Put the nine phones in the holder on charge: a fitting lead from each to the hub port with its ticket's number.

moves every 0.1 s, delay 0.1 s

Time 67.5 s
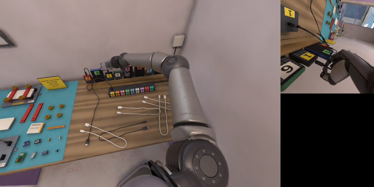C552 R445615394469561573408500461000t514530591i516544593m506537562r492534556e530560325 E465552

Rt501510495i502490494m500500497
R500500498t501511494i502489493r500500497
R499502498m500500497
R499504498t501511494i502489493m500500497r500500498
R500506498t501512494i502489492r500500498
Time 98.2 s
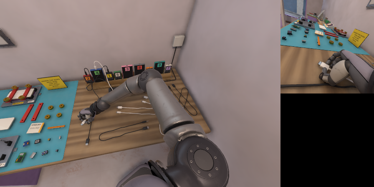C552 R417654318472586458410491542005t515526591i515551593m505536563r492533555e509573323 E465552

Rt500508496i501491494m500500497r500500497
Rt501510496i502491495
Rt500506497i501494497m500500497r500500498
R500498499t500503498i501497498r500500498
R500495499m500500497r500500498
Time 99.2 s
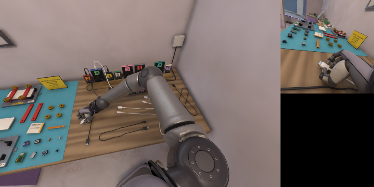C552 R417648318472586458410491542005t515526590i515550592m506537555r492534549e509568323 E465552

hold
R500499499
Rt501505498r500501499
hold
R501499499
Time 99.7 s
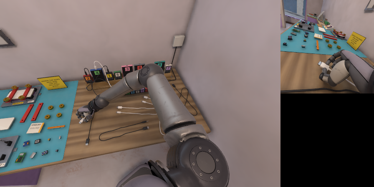C552 R417647318472586458410491542005t515526590i515550592m506538553r492535548e509567323 E465552

R510495496499495500500
R521490493499489499500
R538490490500482498500
R550494489502477497500
R555505491503478495500i501495497r500501500e523483502
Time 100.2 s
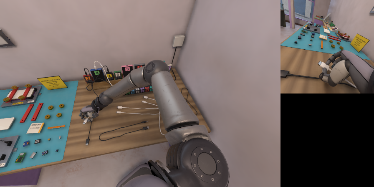C552 R426645315479587454405492529005t515526590i515550592m506538553r492535547e514564324 E465552

R553515494504481493500t500507497i501494496e516488501
R541521496504487493500t501508497i502493496
R529521498503491495500t500507497i501494497
R516516499t500503499i500497499
Rt500499500i499500500
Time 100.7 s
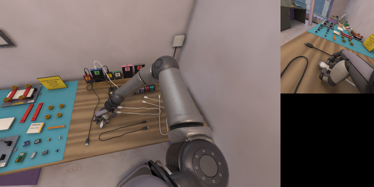C552 R445652313496590456400499506005t515526590i515550592m506538553r492536547e521561325 E465552

Rt500498500i500502500
Rt500496500i500504500
Rt500495500i499507500m500500501r500499501
Rt500498500m500499504r500499504
Rm500500505r500499504
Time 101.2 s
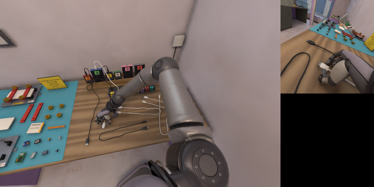C552 R446653314497590456400500505013t515521590i514556592m506537555r492535549e522562325 E465552

Rm500500505r500499505
R500494499m500500505r500499504
R500488499r500499503
R500484504499500502500r500499502
R500484510497500504500m500500501
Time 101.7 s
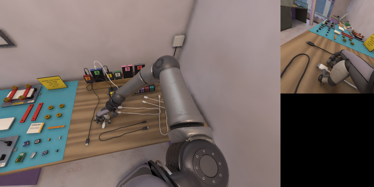C552 R446650314497590456400499505013t515522590i514557592m506537561r492534555e522560325 E465552

R500484515495500506500r500500501
R500486516495500507500
R500489512496500505500
hold
hold
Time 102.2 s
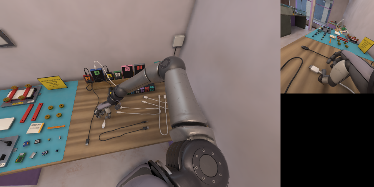C552 R446645320490586451401492506013t515522590i514557592m506537562r492534555e527562325 E465552

hold
R499500499
hold
R496497495501499501500
R490493487501497501500
R480491476501495501500
R470493462501493501500
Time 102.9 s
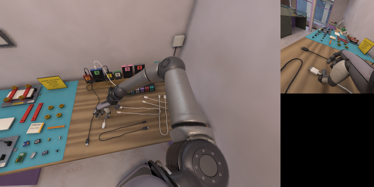C552 R445644318490586451401491504013t515522590i514557592m506537562r492534556e526561325 E465552

R464495453501492501500
R464493451500494500500
R470496458499496499500
R481506472499498499500
R490513484
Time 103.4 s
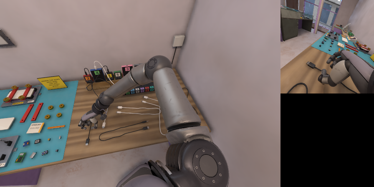C552 R430641299495587450401491494013t515522590i514557592m506537562r492534556e512560323 E465552

R496511493
hold
hold
hold
hold
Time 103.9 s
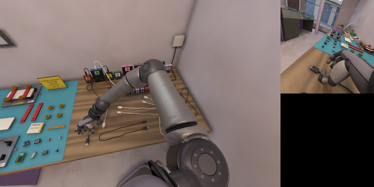C552 R429645297495586450401491494013t515522590i514557592m506537562r492534556e510563323 E465552

hold
R500500500
R501500500
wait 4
R500506491
R500513484500499500500
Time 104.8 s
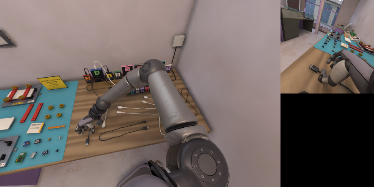C552 R429645297495586450401491494013t515522590i514557592m506537562r492534556e511563323 E465552

R500518481
R500518485
R500515490
R500511495
R500508498
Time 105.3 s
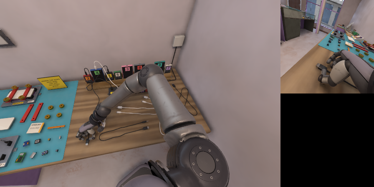C552 R429652291496586450401491493013t515522590i514557592m506537562r492534556e509569323 E465552

R500505499
hold
hold
R499501499t500504501i501495500
hold
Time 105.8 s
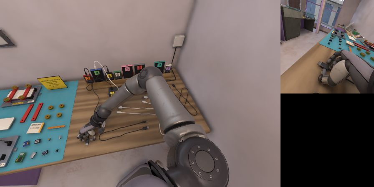C552 R429654291496586450401491493012t515522590i514557592m506537562r492534556e509570323 E465552

Ri501494500
Rt499502500i500494499
Rt499502500i501494500
Rt499501499i501497498
Rt500509496i502491494m500500498r500500498
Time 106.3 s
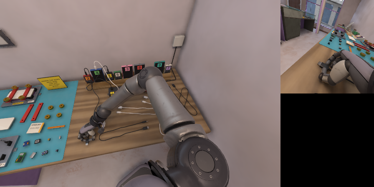C552 R429654291496586450401491493005t516525590i516549592m506537562r492534556e508570323 E465552

Rt501516491i503485489m500500497
R500500499t501519490i503483488r500500497
R500496499t502520489i504481488m500500497
R500491499r500500498
R500484499t501519489i503482488m500500497r500500498
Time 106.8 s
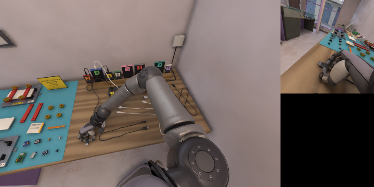C552 R429653291496586450401491493005t516526591i515549592m506537558r492534552e509569323 E465552

R500480499t500515492i503487491r500500498
R500484499t500510495i502491495m500500497r500500498
Rr500500498
Rt500510495m500500498r500500498
Rm500501498r500501498
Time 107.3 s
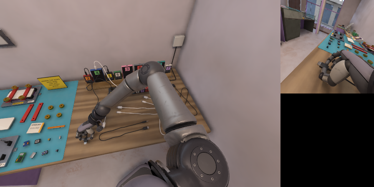C552 R429648291496586450401491493005t516526591i517549593m506537554r492534549e510565323 E465552

hold
R500497501
R502489507504501500500t500508496i500492495r500501499
R506481515510501500500t501507496
R512477528522502500500t501507497i500493496
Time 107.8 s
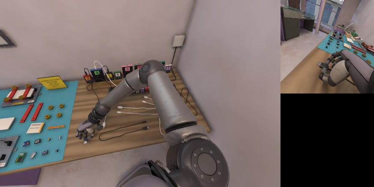C552 R430646293495588452401491494005t515526591i516549593m506538553r492535547e510563323 E465552

R517479539533503501500r499501500
R521483548540504502500t500508496i501492495
R523487552542503502500t501509496i502491495
R525490553542502502500t500511495i502490494
R527491554541501502500
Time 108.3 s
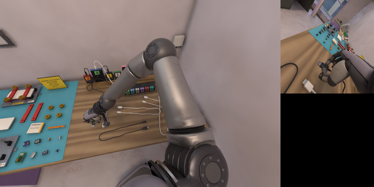C552 R439638316491599508401492494006t516525591i515549592m506538553r491536547e514540318 E465552

R529491553540500503500t500513494i502489493e510484494
R531491553538499503500e517493500
R534489552537498504500t501512494e525501505
R536487552535497506500t500511495i502490494e532507507
R539485550534496507500t500507496i501493496e540512508
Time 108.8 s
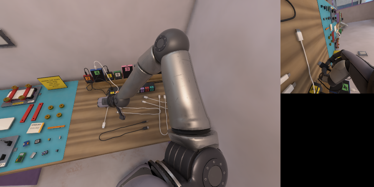C552 R453633342485578561401491487005t516525591i515549592m506538553r491536547e523537318 E465552

R540485548532495508500t500506497i501495497
R540486545530495509500
R537490542526496509500
R527498535518497507500
R517505527511499504500
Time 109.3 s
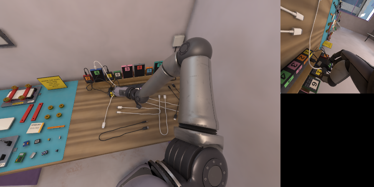C552 R469627362472544586404486476006t516525590i515549592m506538553r491536547e540545321 E465552

R507506516
R502504507502500500500
hold
hold
hold
hold
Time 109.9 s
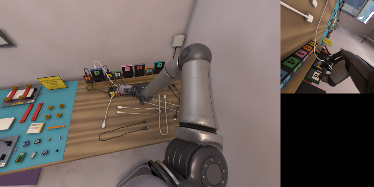C552 R471629367472540587404486475006t516525590i515549592m506538553r491536547e541548322 E465552

hold
R498498499
hold
hold
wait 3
R503508507
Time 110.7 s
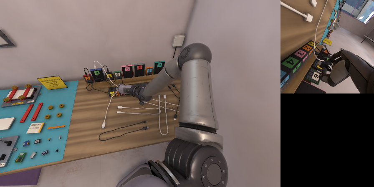C552 R471629367472540587404486475006t516525590i515549592m506538553r491536547e540548322 E465552

R506516516
R504520522
R499517523
R490512518
R483507511
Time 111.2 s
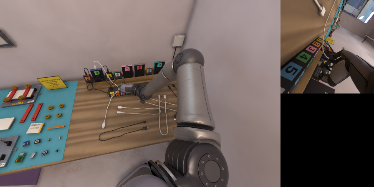C552 R471635374471540587404486475006t516525590i515549592m506538553r491536547e538553323 E465552

R477503503
R475501497t499506498i501493497
R475499494
R477499493e488504501
R485499494e493504501
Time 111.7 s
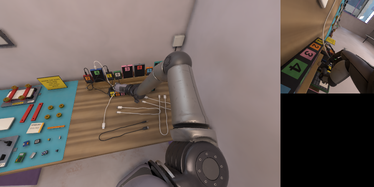C552 R461637375472540587404486475006t515525591i515549592m506538553r491536547e529556325 E465552

hold
hold
hold
R499501498500500498500
R498503498499500497500
R499504498499500497500
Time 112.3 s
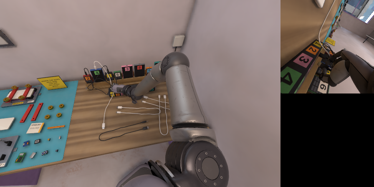C552 R459637374472540587404487475006t515525591i515549592m506538553r491536547e528557325 E465552

R499504499
R500505499
R499505499500500499500
R499505499501500498500
R499504499501499496500
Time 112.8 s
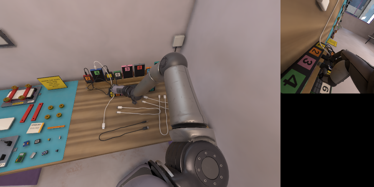C552 R459639374473542587404489475006t515525591i515549592m506538553r491536547e527557325 E465552

R499504499t501508497i502492496
Rt502509496i502491495
Rt502510495i502490494
Rt502511495i502489494
Rt502512495i502488493
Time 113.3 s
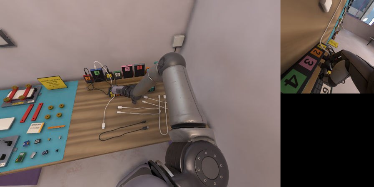C552 R458640375473542587404492474005t513525590i516549593m506538553r491536547e525557325 E465552

Rt502513494i501487492
hold
hold
hold
hold
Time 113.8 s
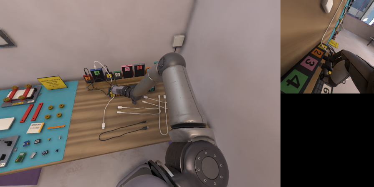C552 R459640374473542587404493474005t512526591i515549593m506538553r491536547e525558325 E465552

hold
Rt504519490i504482487m500500501
R499502499500500499500t505524485i505478482
R498504500500499498500
R499505500499499498500i505477482
R499507500m500500499
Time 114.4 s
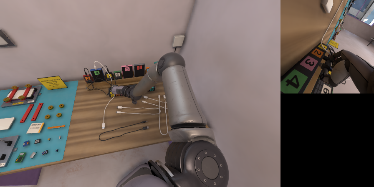C552 R458641375473542587404494473005t512526591i515549593m506538553r491536547e525558325 E465552

hold
hold
Rt507525484i506476480
hold
hold
R499508501498500500500t507528480i507473476
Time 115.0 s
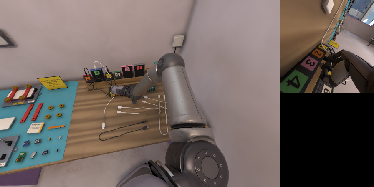C552 R458641375473542587404494473005t511526591i515549593m506538553r491536547e525558326 E465552

R499510502497500501500t508529479i508473474
R499512502
R499512502498500501500
R499514502
R499514502
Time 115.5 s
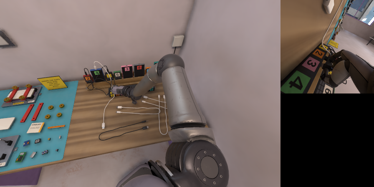C552 R458642376472543586404491473004t510528590i515549593m506538552r491536547e525560326 E465552

R499513501
hold
hold
hold
R498510501
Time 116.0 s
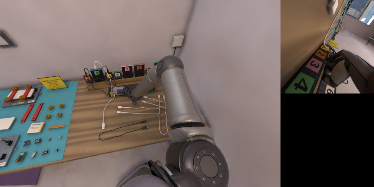C552 R458643376471543586404490473003t510528590i515549593m506538552r491536547e524561327 E465552

hold
Rt509525483i507474478
Rt508522487i506477483
Rt508520489i505480486
Rt507518490i504481487
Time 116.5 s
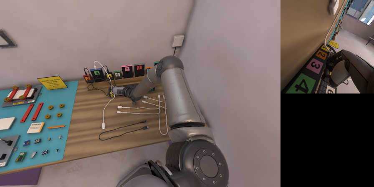C552 R458643376471543586404490473003t509527590i515548593m506538552r491536547e524561326 E465552

Rt507517491i504482489
Rt507516492i504483490
hold
Rt507515493i504484490
Ri503485491
hold
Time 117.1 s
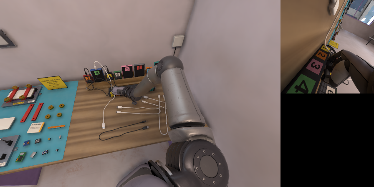C552 R458644376471543586404490473004t509527590i515548593m506538552r491536547e524561326 E465552

R499505501t506513494i503487492
R499500499t506512495i502488493
R499497499t506511496i502489494m500500501
Rt505505498i500497497m500499504r501498503
Rt504498500i498505498m499501506r501499504
